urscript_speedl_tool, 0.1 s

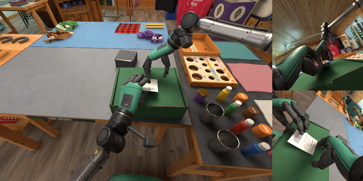R 86 336 390, 7 99 -13, -97 9 23, 55, tips 15 12 124, 21 82 125, 4 83 126, -12 82 122, -28 84 109. L 36 318 295, 47 45 76, -3 87 -50, 24, tips 15 -27 124, 21 -66 125, 4 -66 125, -13 -67 121, -27 -69 109. Base. Head 6 40. Camera 468, -1 75 66, 100 1 0

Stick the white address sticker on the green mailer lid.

speedl(in_tool([0.040, -0.006, -0.022, 0.09, 0.01, 0.01]), a=5) # right
rq_move(109) # right
set_thumb([0.000, 0.000, 0.000]) # right
set_index([0.000, 0.000, 0.000]) # right
set_middle([0.000, 0.000, 0.000]) # right
set_ring([0.000, 0.000, 0.000]) # right
set_little([0.000, 0.000, 0.000]) # right
speedl(in_tool([0.000, 0.000, 0.000, 0.00, 0.00, 0.00]), a=5) # left
rq_move(192) # left
set_thumb([0.000, 0.000, 0.000]) # left
set_index([0.000, 0.000, 0.000]) # left
set_middle([0.000, 0.000, 0.000]) # left
set_ring([0.000, 0.000, 0.000]) # left
set_little([0.000, 0.000, 0.000]) # left
set_base([0.000, 0.000, 0.00])
set_head([0.00, 0.00])
